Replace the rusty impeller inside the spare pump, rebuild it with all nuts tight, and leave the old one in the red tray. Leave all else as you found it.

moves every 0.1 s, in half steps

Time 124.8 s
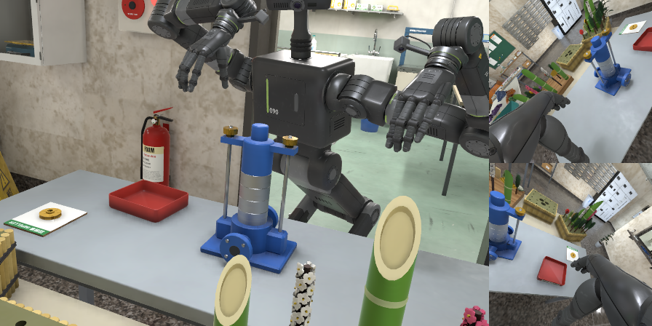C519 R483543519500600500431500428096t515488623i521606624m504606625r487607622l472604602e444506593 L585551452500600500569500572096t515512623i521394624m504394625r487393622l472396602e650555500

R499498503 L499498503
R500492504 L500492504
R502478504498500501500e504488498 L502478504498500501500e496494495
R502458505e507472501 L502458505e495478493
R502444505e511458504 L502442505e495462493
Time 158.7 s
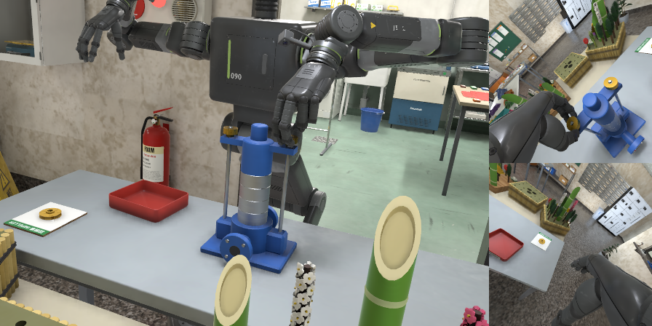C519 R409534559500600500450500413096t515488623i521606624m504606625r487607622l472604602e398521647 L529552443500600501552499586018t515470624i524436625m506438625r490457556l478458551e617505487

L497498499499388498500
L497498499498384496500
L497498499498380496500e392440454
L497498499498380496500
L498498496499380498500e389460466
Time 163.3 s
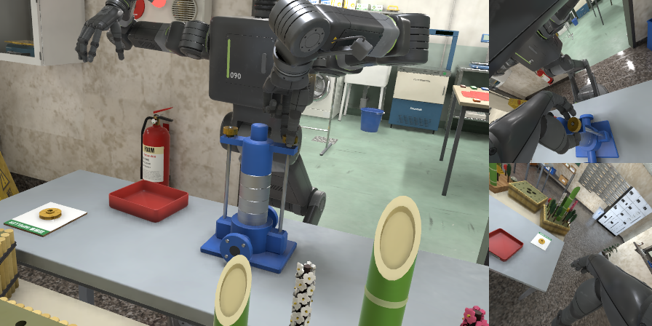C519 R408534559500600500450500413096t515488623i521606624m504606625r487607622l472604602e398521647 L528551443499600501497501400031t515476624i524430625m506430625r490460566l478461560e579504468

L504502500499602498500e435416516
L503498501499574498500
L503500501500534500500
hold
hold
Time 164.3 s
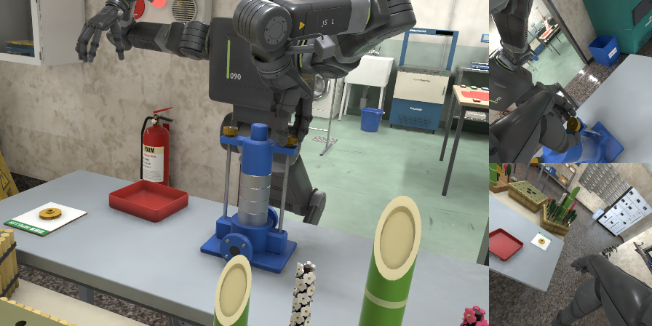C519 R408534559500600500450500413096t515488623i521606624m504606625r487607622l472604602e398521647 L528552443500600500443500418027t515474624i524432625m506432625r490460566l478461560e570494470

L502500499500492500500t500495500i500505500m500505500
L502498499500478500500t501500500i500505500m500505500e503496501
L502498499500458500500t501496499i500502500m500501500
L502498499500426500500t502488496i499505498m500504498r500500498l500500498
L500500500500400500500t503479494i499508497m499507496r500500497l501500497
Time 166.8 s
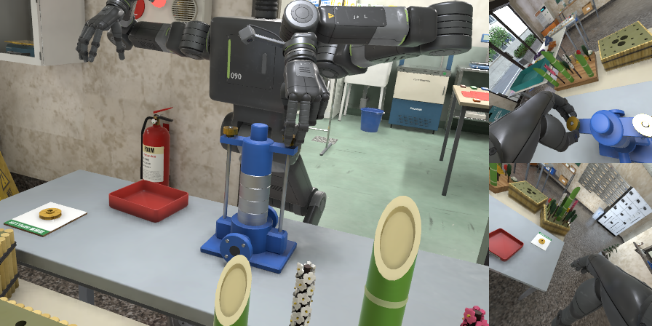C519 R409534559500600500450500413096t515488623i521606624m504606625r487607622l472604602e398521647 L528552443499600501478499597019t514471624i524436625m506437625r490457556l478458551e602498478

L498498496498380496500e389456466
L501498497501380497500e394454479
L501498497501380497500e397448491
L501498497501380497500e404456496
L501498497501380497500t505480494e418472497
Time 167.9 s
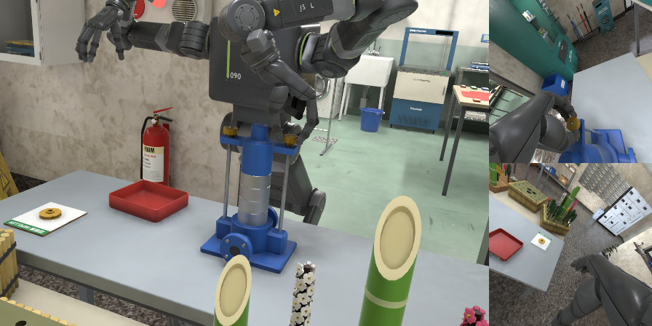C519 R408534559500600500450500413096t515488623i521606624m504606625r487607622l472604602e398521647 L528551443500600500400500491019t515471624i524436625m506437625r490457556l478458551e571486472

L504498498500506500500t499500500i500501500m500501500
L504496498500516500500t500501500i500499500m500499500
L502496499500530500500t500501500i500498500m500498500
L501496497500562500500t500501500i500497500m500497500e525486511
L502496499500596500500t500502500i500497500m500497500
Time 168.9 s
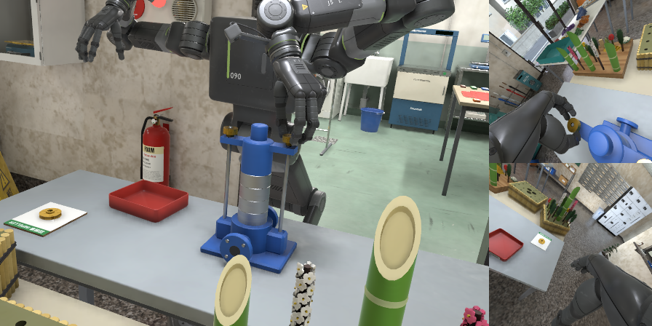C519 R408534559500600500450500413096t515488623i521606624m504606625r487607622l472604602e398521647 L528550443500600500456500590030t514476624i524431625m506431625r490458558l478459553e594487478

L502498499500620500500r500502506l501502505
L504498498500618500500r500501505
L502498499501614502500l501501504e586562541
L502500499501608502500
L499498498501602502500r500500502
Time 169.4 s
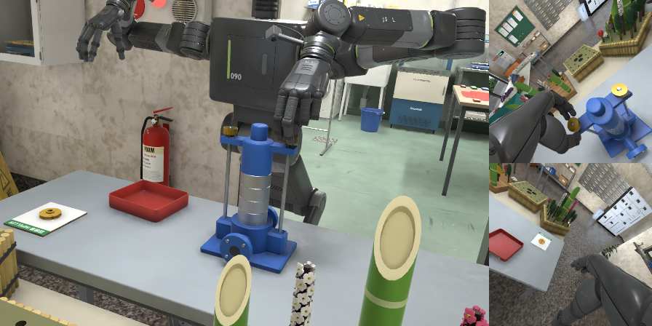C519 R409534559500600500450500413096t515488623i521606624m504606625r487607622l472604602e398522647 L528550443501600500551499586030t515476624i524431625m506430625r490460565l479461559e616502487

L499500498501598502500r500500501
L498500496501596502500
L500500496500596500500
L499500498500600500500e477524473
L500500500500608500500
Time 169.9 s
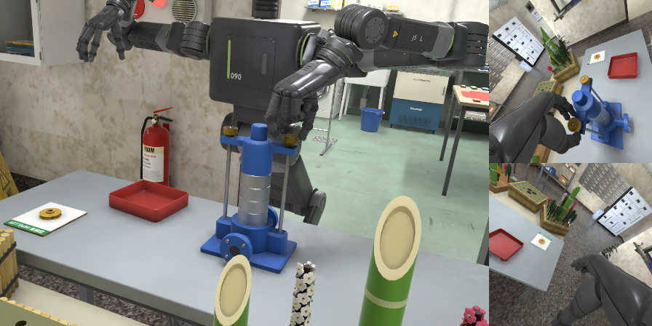C519 R409534559500600500450500413096t515488623i521606624m504606625r487607622l472604602e398521647 L528550443501600500598499522030t515476624i524431625m506430625r490460566l479461559e617508486

L500502500501612502500
L499500498501618502500
L498500501500620500500
L498500501500622500500e402494447
L498502501500622500500e396486454
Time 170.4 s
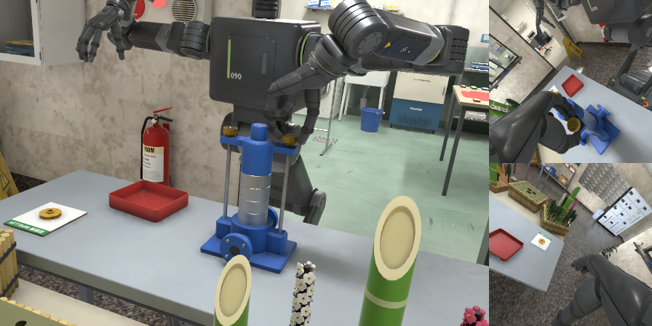C519 R409534559500600500450500413096t515488623i521606624m504606625r487607622l472604602e398521647 L529550443500600500573500432030t515476624i524431625m506431625r490460566l479461559e600510474

L498502501500622500500e395482461
L500500500499612498500
L500500500499602498500e420480483
L502502499497594499500e430450494
L503502501497600499500e429416507
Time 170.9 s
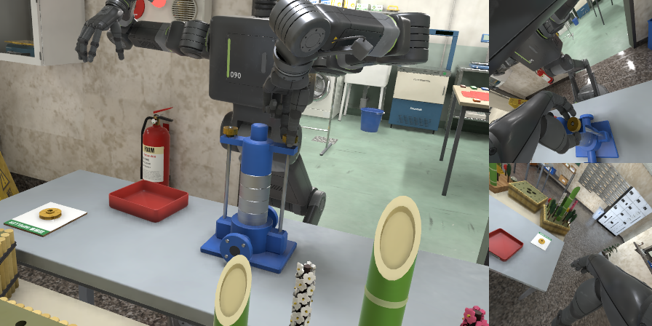C519 R408534559500600500450500413096t515488623i521606624m504606625r487607622l472604602e398521647 L528551443499600501490500400030t515476624i524431625m506431625r490460566l479461559e579504468

L503502501497604499500e436420513
L503498501499576498500e457446512
L502500499
hold
hold
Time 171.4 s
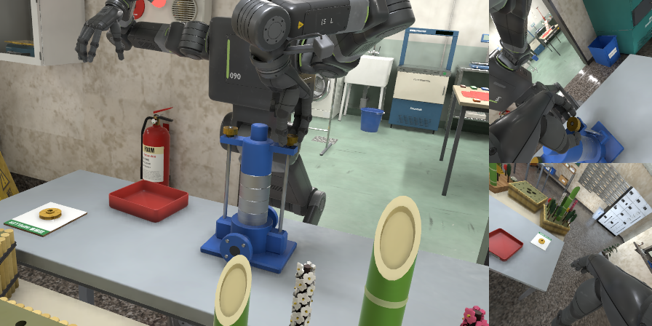C519 R408534559500600500450500413096t515488623i521606624m504606625r487607622l472604602e398521647 L528552443500600500443500418030t515476624i524431625m506431625r490460566l479461559e570493470

hold
hold
Lt500498500i500502500m500501500
Lt500495500i500505500m500504500
L502498499500498500500
L502498499500492500500t500495500i500505500m500504500
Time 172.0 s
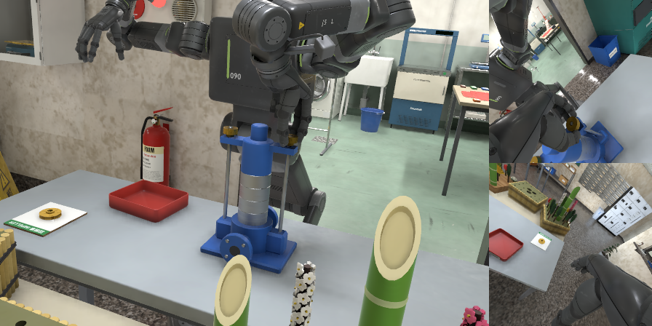C519 R408534559500600500450500413096t515488623i521606624m504606625r487607622l472604602e398521647 L528552443500600500444500417023t515473625i524435625m506434625r490460566l479461559e570493470

L503500501500476500500t500501500i500505500m500504500
L503500501501456502500i499500500m500504500
L503500501501426502500t500495499i499502500m500501500e529502502
L500498500500400500500t501486497i499505498m500504498r500500498l500499498e554514504
L500498500500386500500t502479494i499510497m500507497r500500497l501500497e579530505
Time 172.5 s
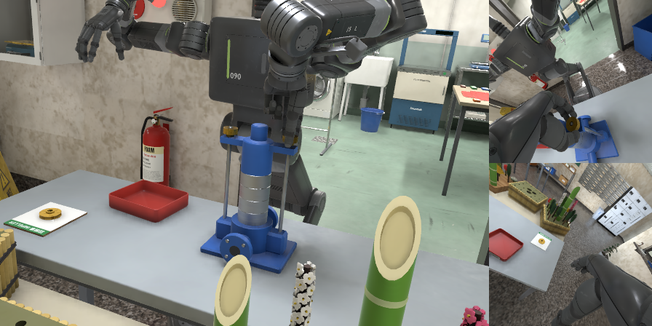C519 R408534559500600500450500413096t515488623i521606624m504606625r487607622l472604602e398521647 L528552443500600500497500400020t514471624i524436626m506437625r490460565l479461558e576495470

L502498499500384500500t503484495m500506497
L503498501500382500500t504482495i498510497m500506498r500500497l501499497e606534523
L503496501498382501500t505481494i497511496m500507497r500500497l501500497
L503498501499382503500t505480493i497512496
L501498502499382503500r500500497l500500498e602508553
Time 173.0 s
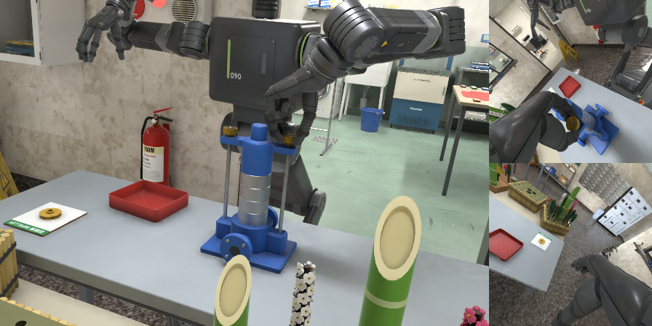C519 R408534559500600500450500413096t515488623i521606624m504606625r487607622l472604602e398521647 L528552443500600500582500443018t513470624i524436625m506438624r490460561l479461554e600502476

L501498502500382500500l500500498e594518555
L501498502500386500500
L501498502498392501500t506480494r500499498l500499498
L499496503498398501500
L498498501498404501500
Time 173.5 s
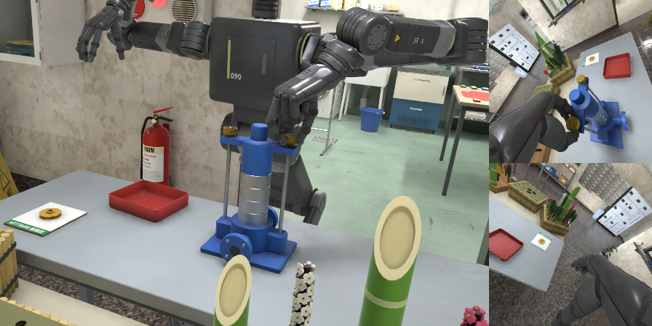C519 R409534559500600500450500413096t515488623i521606624m504606625r487607622l472604602e398521647 L528552443500600501595500531018t513470624i524436625m506437624r490459557l479460552e618505487

L498498501500408500500r500499499l500499499
L498498501499408498500e500500500
L498498501499404498500e485500487
L498498501497400497500r499499499l500499500e468498473
L498498501497394499500
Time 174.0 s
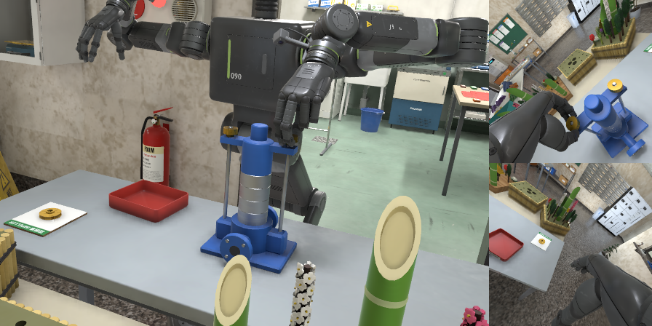C519 R409534559500600500450500413096t515488623i521606624m504606625r487607622l472604602e398521647 L529552443499600501552499586018t514470624i524436625m506438624r490458557l478459551e617506487

L497498499499388498500
L497498499499384498500
L497498499498380496500e393444451
L497498499498380496500
L499498498500380496500e386456465
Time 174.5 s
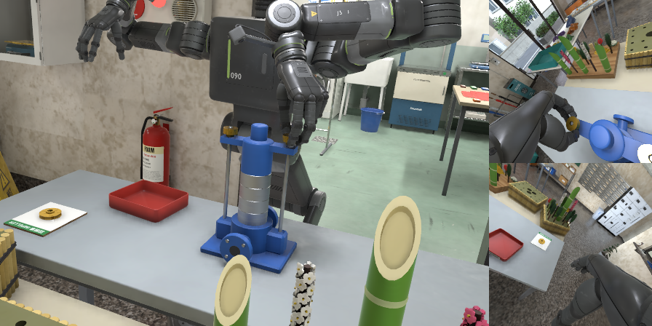C519 R409534559500600500450500413096t515488623i521606624m504606625r487607622l472604602e398521647 L529552443499600500458499591018t514470624i524436625m506438624r490458556l478458551e597496476

L499498498501382497500e392456478
L499498498501380497500e396446492
L499498498500380496500t506480493m499506498r500499499e404460495
L501498497500380496500e418474497
L501492497499404498500e443484499
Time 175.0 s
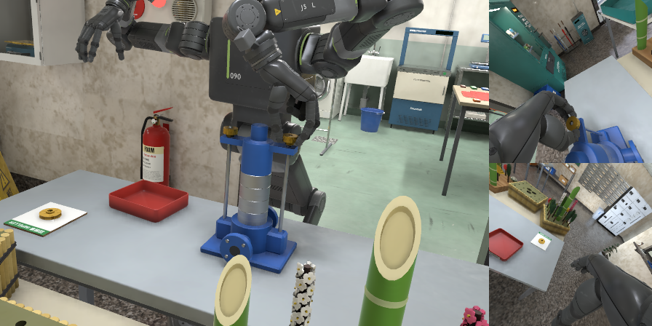C519 R408534559500600500450500413096t515488623i521606624m504606625r487607622l472604602e398521647 L528552443500600500401500514018t515470624i523436626m505438624r490457556l478458551e574487473

L501480497499448498500e470480507
L505464498500484500500e490472513
L511450500500504500500e504466518
L535448504500518500500e536468521
L569462513499538498500t502484495m501503499e579478526
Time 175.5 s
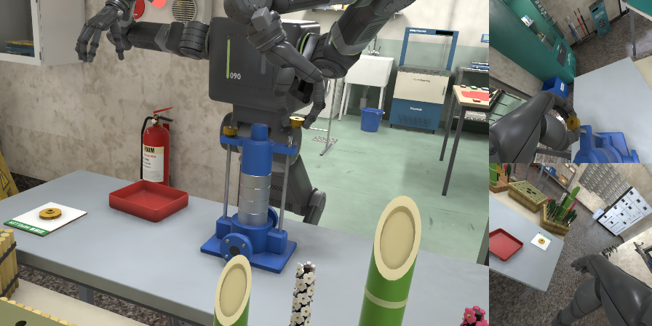C519 R408534559500600500450500413096t515488623i521606624m504606625r487607622l472604602e398521647 L532543444500600500400500498018t517470624i523435626m505438624r490457556l478458551e573480476

L599480517499556498500t501487496i499512496m501501499e622494533
L614500520500566500500t501485496m500503499e642516540
L612522520502574499500t502482495i498513496e654552541
L605544519502582499500t503480494i498514496m500506498
L583568516500584500500m500505498e646618549
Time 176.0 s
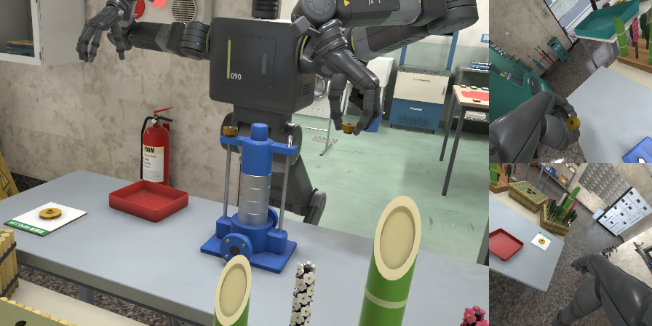C519 R409534559500600500450500413096t515488623i521606624m504606625r487607622l472604602e398522647 L558547448499600500417499555018t516470624i524435626m506438624r490457556l478458551e607488485

L565588513500586500500i498514495e629648554
L542602510499582498500e604654557
L526610504499574498500e580630563
L513612501499562498500
L504614498500550500500
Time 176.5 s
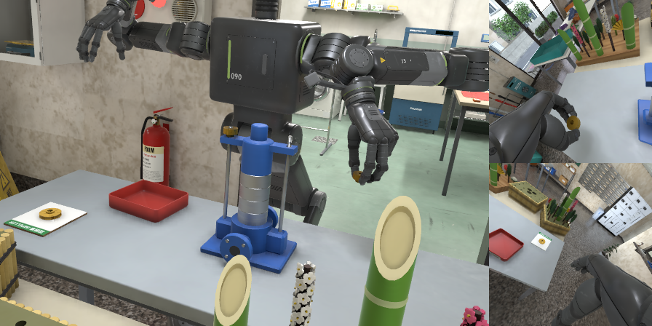C519 R409534559500600500450500413096t515488623i521606624m504606625r487607622l472604602e398522647 L566573450500600500465500594018t515470624i525435625m506438624r490457556l478458551e631519499

L499616498500534500500
L499618498
L499616498
L499614498
L499598498
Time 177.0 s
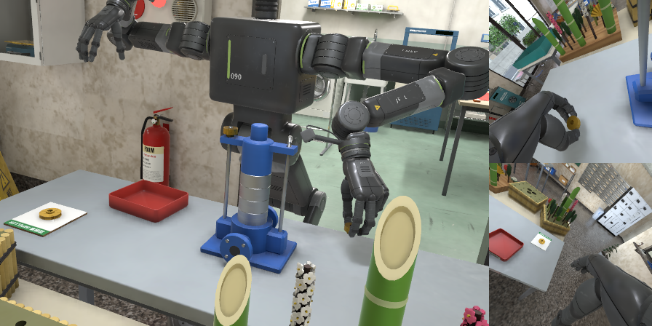C519 R409534559500600500450500413096t515488623i521606624m504606625r487607622l472604602e398522647 L566601450500600500475500597018t515470624i525435625m506438624r490457556l478458551e630522498

L499576498
L499552498
L499534498e493518494
L499518498t502484495i497513496m500503499e503528507
Lt502487496i497512496m500501499
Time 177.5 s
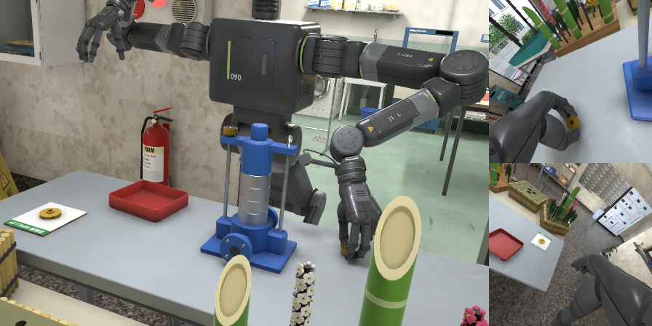C519 R409534559500600500450500413096t515488623i521606624m504606625r487607622l472604602e398522646 L566611450500600500475500597018t515470624i524435625m506438624r490457556l478458551e626524493

hold
hold
Lm500502500
hold
hold
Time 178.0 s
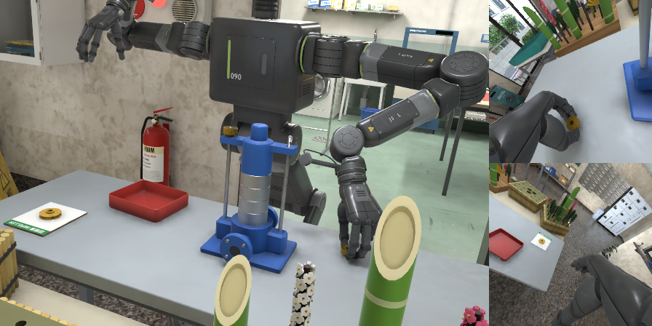C519 R409534559500600500450500413096t515488623i521606624m504606625r487607622l472604602e398522647 L566611450500600500475500597018t515470624i523435625m506437625r490457556l478458551e626525494

L500500500t501493498i499506498m500501499
Lt500499500i500501500m500500499
Lt500501500i500499500m500499500
Lt500501500i500498500m500498500
Lt500502500i500498500m500497500
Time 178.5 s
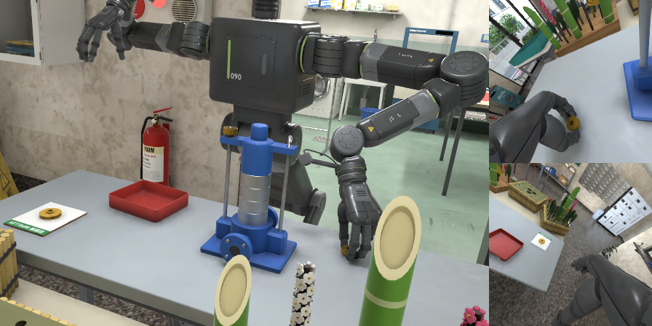C519 R409534559500600500450500413096t515488623i521606624m504606625r487607622l472604602e398522647 L566611450500600500475500597022t515472624i524433625m506436624r490457556l478458551e626525494

Lt500502500i500497500m500496500
Lt500506500i500494500m500494501r500501504l501502502
Lt500507500i500494500l500501503
Lt500504500i500494500m501496501r500502507l501502506
Ll500501504
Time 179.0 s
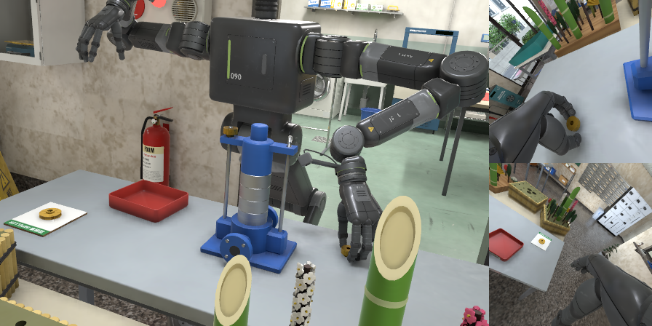C519 R409534559500600500450500413096t515488623i521606624m504606625r487607622l472604602e398522647 L566611450500600500475500597035t515478624i524427625m506429625r490459561l478460555e626525494

L499488498r500500504
L499468498r500500502l500500502
L499440498i500502500r500500502
L497410499i500503500
L500390500r500500502l501500501
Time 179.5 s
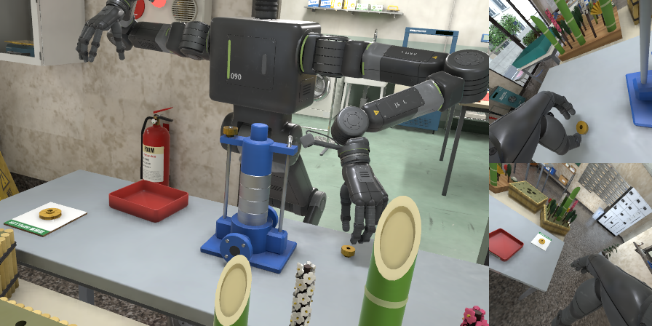C519 R409534559500600500450500413096t515488623i521606624m504606625r487607622l472604602e398522647 L566598450500600500475500597035t515478624i524428625m507429625r490459565l478460558e630523498

L500380500r500501501
L499380498500512500500l500500501
L497380499500532500500l500501501
L497390499500558500500
L497398499500582500500
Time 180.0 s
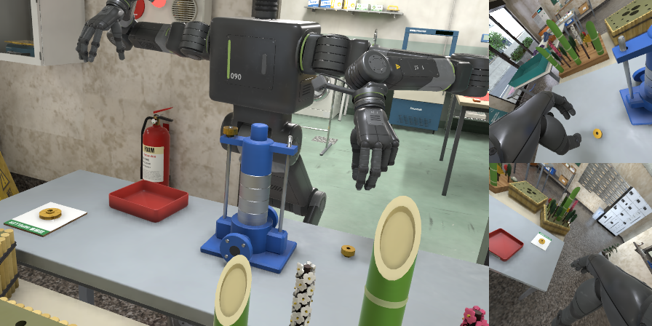C519 R409534559500600500450500413096t515488623i521606624m504606625r487607622l472604602e398522647 L566570450500600500501500600034t515478624i524428625m507429625r490460566l478461559e636523509

L492404497500598500500e523518551
L484410498500608500500e511514524
L473416499500612500500e495502489
L461426500500616500500e483488462
L450436500500614500500
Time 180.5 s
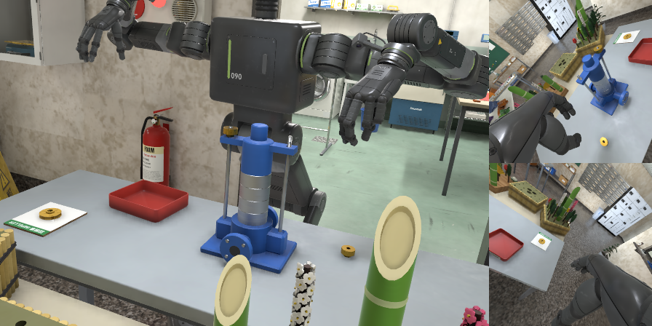C519 R409534559500600500450500413096t515488623i521606624m504606625r487607622l472604602e398521647 L560549451500600500580500560034t515478624i524428625m507429625r490460566l478461559e638525512

L440448503500614500500
L427458504500616500500
L417470506500614500500
L408480506500612500500e411446402
L399490505500612500500
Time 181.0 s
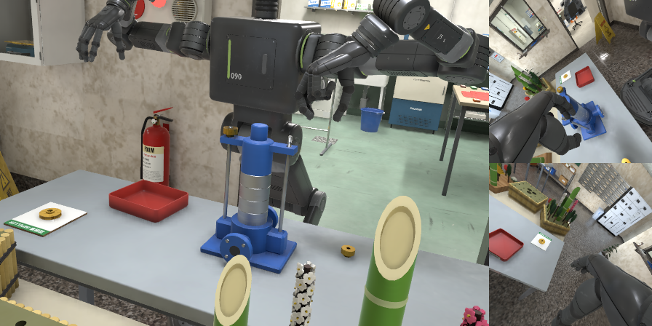C519 R409534559500600500450500413096t515488623i521606624m504606625r487607622l472604602e398521647 L541541452500600500595500469034t515478624i524428625m507429625r490460566l478461559e623514490

L392496504500612500500
L389500506500614500500
L389500506500612500500e336474422
L390500507500612500500e324476438
L396502507500610500500e321484457
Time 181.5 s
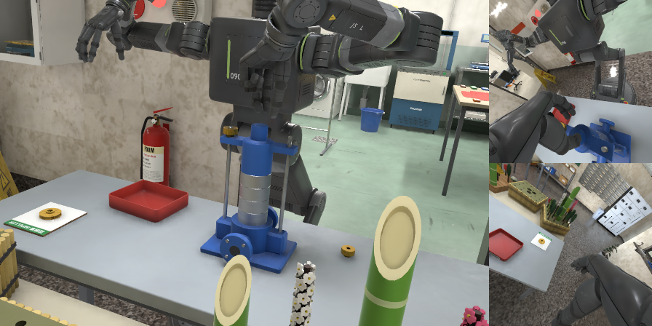C519 R408534559500600500450500413096t515488623i521606624m504606625r487607622l472604602e398521647 L515541453500600500530500405034t515478624i524428625m507429625r490460566l478461559e586505469

L409506507500600500500e336490476
L426516506500590500500e365470501
L451528504500580500500e393450515
L475540502498574501500e420452518
L494546501499564503500e453476512
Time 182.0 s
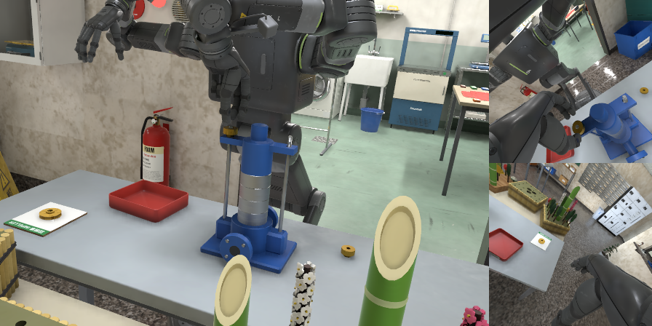C519 R408534559500600500450500413096t515488623i521606624m504606625r487607622l472604602e398521647 L500548454501600500460500409034t515478624i524428625m507429625r490460566l478461559e554498468

L502542499501550502500e469496505
L504528498501530502500
L502514499500514500500
hold
hold
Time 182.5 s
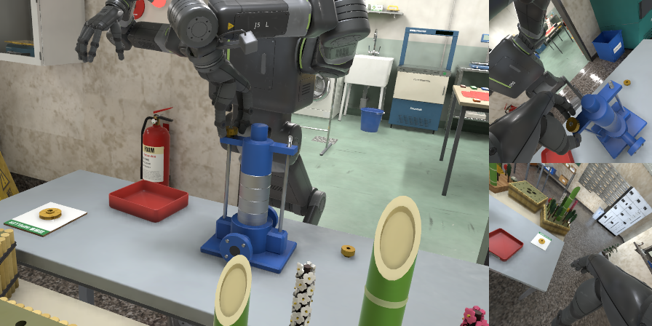C519 R408534559500600500450500413096t515488623i521606624m504606625r487607622l472604602e398521647 L500552454500600500443500418034t515478624i524428625m507429625r490460566l478461559e550498469

hold
hold
hold
L504498500
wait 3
Lt500496500i500504500m500504500
Lt500491500i500510500m500510500
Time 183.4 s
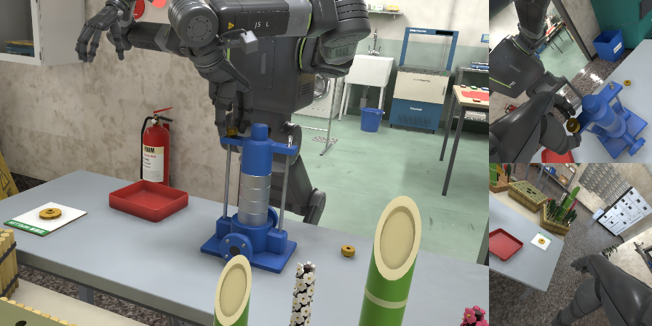C519 R408534559500600500450500413096t515488623i521606624m504606625r487607622l472604602e398521647 L501552454500600500443500418033t515478624i524429625m507429625r490460566l478461559e550498469

Lt500488500i500512500m500511500
Lt501494499i500503499m500503499
Lt502485496i499504498m499505497r500499498l501499498
Lt503475491i498509496m499509495r500500497
L504498500500498500500t503472489i498512496m499512494l501499497
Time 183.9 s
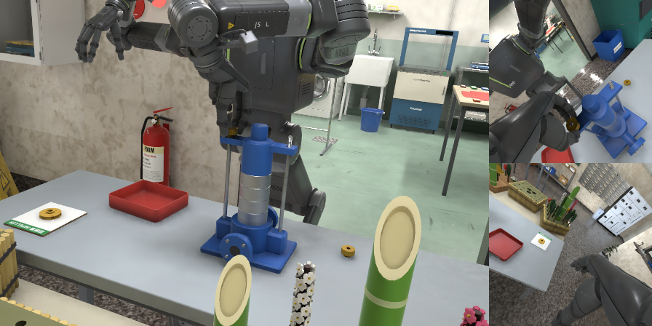C519 R408534559500600500450500413096t515488623i521606624m504606625r487607622l472604602e398521647 L501552454500600500443500418020t515472624i524436625m506436625r490460565l479461558e550498469

L504498500500488500500t504471488i498513495m500512494r500500497
L505496502500474500500r500500497l500500498
L505496502500452500500l500500498
L505496502500430500500r500500497l500500498e544500496
L503496503500406500500l500499498
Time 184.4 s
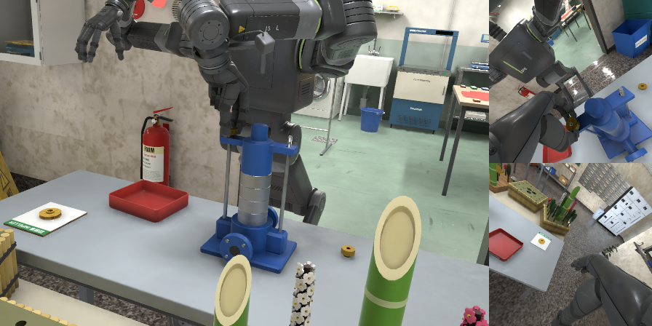C519 R408534559500600500450500413096t515488623i521606624m504606625r487607622l472604602e398521647 L500553454500600500463500407018t514470624i524436625m507436624r490460561l479460555e555498468

L503496503500392500500e587496499
L503496503501384502500m499512495r500499497l500499498e607506501
L503496503501384502500e613518503
L502496504501382502500
L502496504500382500500r500499499l500499498
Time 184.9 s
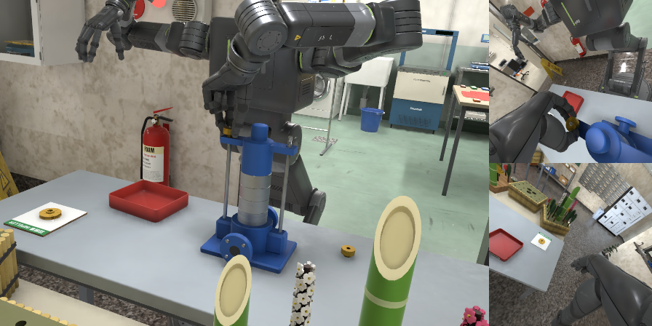C519 R408534559500600500450500413096t515488623i521606624m504606625r487607622l472604602e398521647 L501553454501600500550500414018t514470624i524436624m506436624r490459557l478459552e578500468

L502496504498384501500e598480533
L501496502498386501500
L499496503499394503500r499498499e565460539
L498496501499402503500
L498496501499410503500e518436536
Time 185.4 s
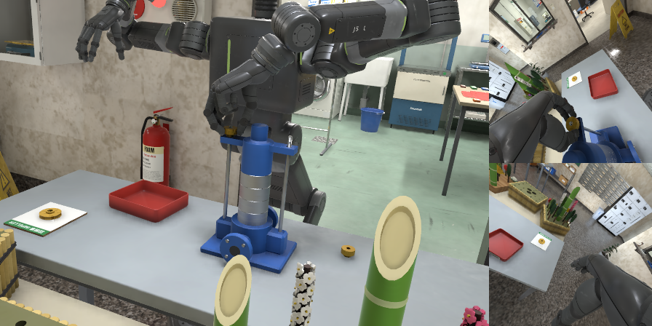C519 R408534559500600500450500413096t515488623i521606624m504606625r487607622l472604602e398521647 L501552454501600500600499496018t514470624i524436625m506436624r490457556l478458550e596493477

L498496501501418502500
L500496500500426500500
L500496500500428500500e477442523
L500498500500428500500e478468510
L499498498500426500500e479496492
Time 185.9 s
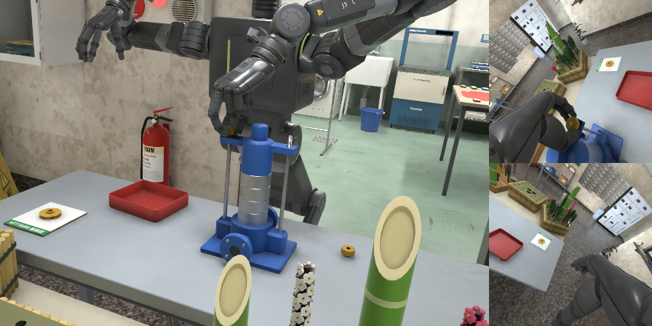C519 R408534559500600500450500413096t515488623i521606624m504606625r487607622l472604602e398521647 L501552454500600500582500557018t514469624i524436625m506436624r490457556l478458550e594479483

L499498498500416500500e471514478
L499498498500402500500e452524466
L498496496500390500500e423510469
L500496496500386500500
L500496496500384500500
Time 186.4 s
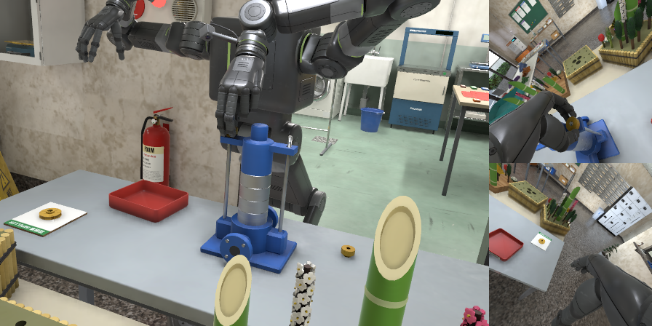C519 R408534559500600500450500413096t515488623i521606624m504606625r487607622l472604602e398521647 L500552454500600501524499597018t515470624i524436625m506436624r490457556l478458550e580481477

L500498496500382500500e384472501
L502498495499382498500
L503496497499382498500
L505496496500384500500e409498507
L505498496500384500500
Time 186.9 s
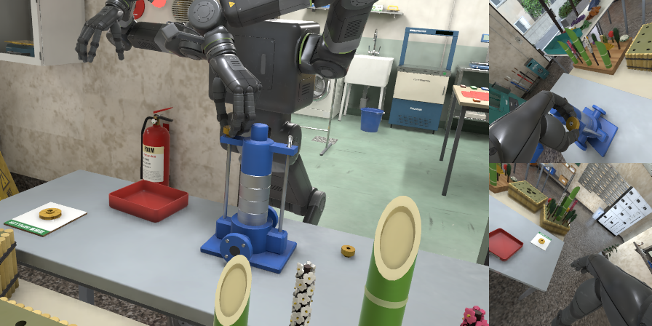C519 R408534559500600500450500413096t515488623i521606624m504606625r487607622l472604602e398521647 L500552454500600500426500567018t514470624i524436624m506436624r490457556l478458550e555478477

L505496498500382500500e434514503
L507498497501382502500
L505496498501404502500
L506496499503444501500
hold
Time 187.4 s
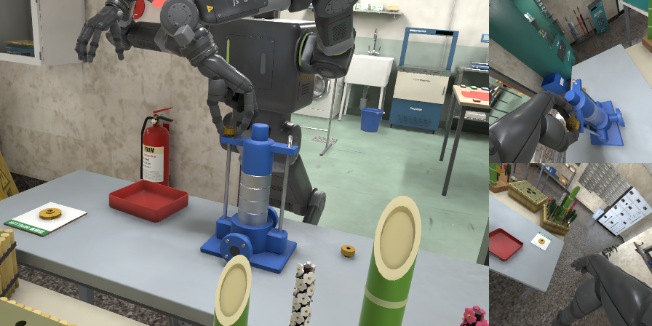C519 R408534559500600500450500413096t515488623i521606624m504606625r487607622l472604602e398521647 L500552454501600500400500493018t514470624i524436624m506436624r490457556l478458550e544483476

hold
hold
L506496499500502500500t502484495i499508498m500507498
L506496499500506500500t500498500i500501500m500501500
L506496499501514502500t500501500i500499500m500499500e502488505
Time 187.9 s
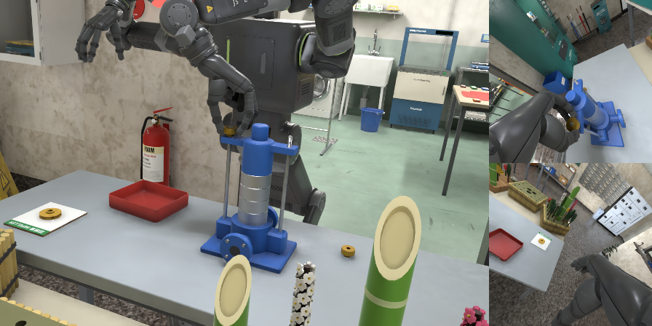C519 R408534559500600500450500413096t515488623i521606624m504606625r487607622l472604602e398521647 L500552454501600500400501494021t514472624i524436625m506436625r490457556l478458550e544483476

L504494498501528502500t500501500i500498500m500498500
L504494498501562502500t500501500i500497500m500497500
L502496499501596502500t500501499i500497500m500497500
L503496501501616502500t499501499m500497500e558470507
L503496501500620500500t499501499i500501500m500498500
